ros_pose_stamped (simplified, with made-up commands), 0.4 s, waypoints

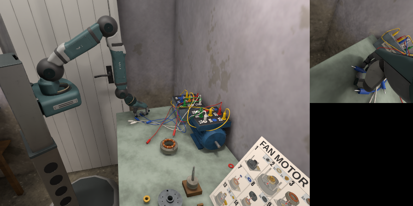R 469 -143 -4, 0 0 -100, 93 -36 0, 8, tips 18 31 106, 18 64 108, 6 44 74. Base. Camera -112 -967 657, 56 67 -49, 75 -66 -3
pose: {position: {x: 0.4695, y: -0.1433, z: -0.0036}, orientation: {x: 0.825, y: 0.564, z: 0.000, w: 0.000}}
gripper: {position: 0.0081}
thumb: {thumb_x: 0.0177, thumb_y: 0.0305, thumb_z: 0.1064}
index: {index_x: 0.0176, index_y: 0.0637, index_z: 0.1078}
middle: {middle_x: 0.0063, middle_y: 0.0436, middle_z: 0.0744}
base: {forward: 0.0000, left: 0.0000, turn_left: 0.000}

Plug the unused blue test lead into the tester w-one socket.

pose: {position: {x: 0.4694, y: -0.1431, z: -0.0050}, orientation: {x: 0.826, y: 0.564, z: 0.000, w: 0.001}}
gripper: {position: 0.0042}
thumb: {thumb_x: 0.0177, thumb_y: 0.0338, thumb_z: 0.1049}
index: {index_x: 0.0177, index_y: 0.0602, index_z: 0.1059}
middle: {middle_x: 0.0063, middle_y: 0.0435, middle_z: 0.0723}
